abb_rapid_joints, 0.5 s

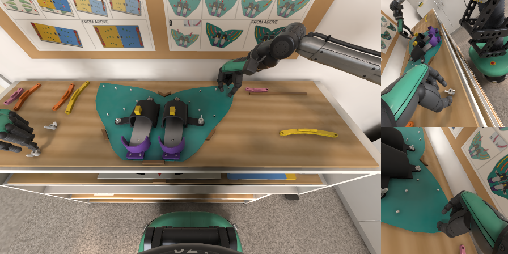R joints 93 54 -83 104 80 -55 7, 563 -128 49, 0 0 -100, 72 69 0, 10, tips 15 29 125, 15 65 126, 6 44 74, -10 41 66, -21 39 60. L joints 72 108 -70 105 134 -78 -93, 339 442 50, 0 0 -100, -12 99 0, 15, tips 15 -26 124, 15 -67 126, 6 -43 74, -10 -41 66, -22 -39 60. Torso joints 175. Base. Head 0 43. Camera 173 0 386, 57 0 -82, 0 -100 0
T_ROB_R: MoveAbsJ [93.4,54.4,-82.6,104.5,80.5,-54.9,7.2], vmax, fine, tool0;
T_ROB_R: g_MoveTo 9.8;
T_ROB_R: Set_thumb [15.2,29.3,124.5];
T_ROB_R: Set_index [15.4,64.5,125.8];
T_ROB_R: Set_middle [6.1,43.6,74.0];
T_ROB_R: Set_ring [-9.7,40.7,65.7];
T_ROB_R: Set_little [-21.0,38.9,59.6];
T_ROB_L: MoveAbsJ [72.0,108.3,-70.3,105.4,134.2,-78.0,-92.9], vmax, fine, tool0;
T_ROB_L: g_MoveTo 14.6;
T_ROB_L: Set_thumb [14.7,-25.8,124.3];
T_ROB_L: Set_index [15.1,-67.2,125.5];
T_ROB_L: Set_middle [6.4,-43.5,74.0];
T_ROB_L: Set_ring [-10.2,-40.5,66.1];
T_ROB_L: Set_little [-21.6,-38.9,59.7];
Set_torso [174.7];
Set_base [0.0,0.0,0.0];
Set_head [0.0,42.9];

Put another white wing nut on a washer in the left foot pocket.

T_ROB_R: MoveAbsJ [93.4,54.4,-82.5,104.5,80.5,-54.9,7.2], vmax, fine, tool0;
T_ROB_R: g_MoveTo 9.6;
T_ROB_R: Set_thumb [15.5,28.8,124.7];
T_ROB_R: Set_index [15.2,64.3,125.7];
T_ROB_R: Set_middle [5.9,43.8,74.1];
T_ROB_R: Set_little [-21.2,39.3,59.2];
T_ROB_L: MoveAbsJ [71.0,108.1,-72.7,105.6,134.0,-74.9,-94.3], vmax, fine, tool0;
T_ROB_L: g_MoveTo 14.5;
T_ROB_L: Set_thumb [14.9,-25.7,124.2];
T_ROB_L: Set_index [15.0,-68.0,125.6];
T_ROB_L: Set_middle [6.2,-43.6,73.1];
T_ROB_L: Set_ring [-10.3,-40.6,66.3];
T_ROB_L: Set_little [-21.6,-39.4,59.0];
Set_head [0.0,42.7];
